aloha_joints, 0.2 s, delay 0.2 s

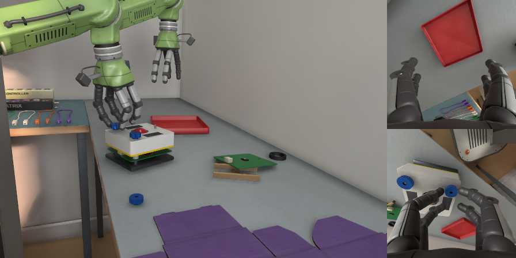R joints -52 -17 28 96 144 119 30, 295 107 93, 6 20 -98, -95 31 1, 26, tips 19 -21 146, 18 21 146, -18 20 147, -18 -20 147. L joints 49 -34 70 76 58 -146 100, 298 445 170, 0 0 -100, 0 -100 0, 126, tips 18 74 147, 18 -74 147, -18 -74 147, -18 74 147. Torso joints 772. Base. Camera 632 -545 270, -22 94 -26, 97 24 4
[0.848, -0.599, 1.213, 1.334, 1.018, -2.545, 1.742, 1.00, 0.018, 0.074, 0.147, 0.018, -0.074, 0.147, -0.018, -0.074, 0.147, -0.018, 0.074, 0.147, -0.905, -0.289, 0.494, 1.678, 2.510, 2.085, 0.532, 0.20, 0.019, -0.021, 0.146, 0.018, 0.021, 0.146, -0.018, 0.020, 0.147, -0.018, -0.020, 0.147, 0.772, 0.000, 0.000, 0.000]

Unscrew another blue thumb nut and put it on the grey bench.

[0.848, -0.598, 1.212, 1.334, 1.018, -2.545, 1.742, 1.00, 0.018, 0.074, 0.147, 0.018, -0.074, 0.147, -0.018, -0.074, 0.147, -0.018, 0.074, 0.147, -1.009, -0.239, 0.434, 1.700, 2.253, 2.154, 1.515, 0.19, 0.019, -0.021, 0.146, 0.018, 0.020, 0.147, -0.018, 0.012, 0.147, -0.018, -0.012, 0.147, 0.772, 0.000, 0.000, 0.000]
